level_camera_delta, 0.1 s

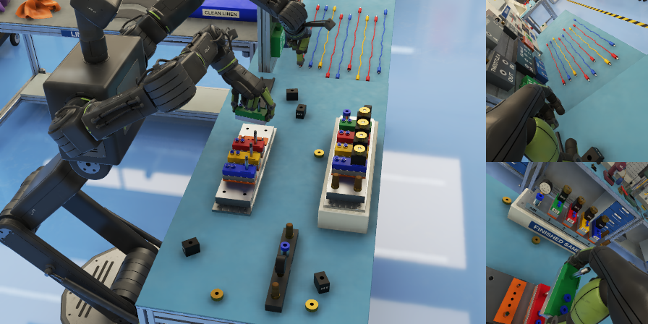R -8 958 1433, -1 100 0, 92 1 -39, 79, tips 15 1 124, 23 95 126, 6 95 125, -10 42 56, -22 42 51. L 152 991 1764, 1 100 3, -24 3 -97, 24, tips 17 -20 106, 16 -74 107, 7 -44 74, -10 -40 66, -21 -39 60. Base. Camera 1122, -2 62 79, 100 3 0

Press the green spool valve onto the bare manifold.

R502532535501485500485t501524499i500489501m500487500r500500500l501500501 L500500500500500500500t500500500i500500500m500500499r500500500l500500499
